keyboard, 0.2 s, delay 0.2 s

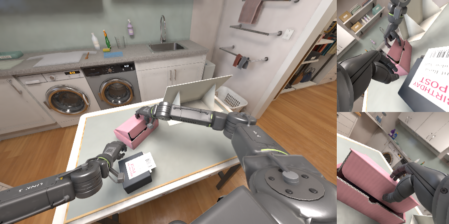R -145 487 472, -28 94 20, -77 -34 54, 47, tips 13 8 105, 20 66 105, 5 67 105, -8 34 52, -18 34 47. L -197 493 281, 3 93 37, -9 37 -92, 5, tips 12 -30 104, 18 -48 105, 3 -48 105, -10 -48 102, -23 -50 91. Base. Head -28 42. Camera 1404, 0 67 74, 100 0 0

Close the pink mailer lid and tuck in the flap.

R> x16 thumb 0 1 0 index -1 -1 0 middle 0 -1 0 ring 0 0 -1 L> x1
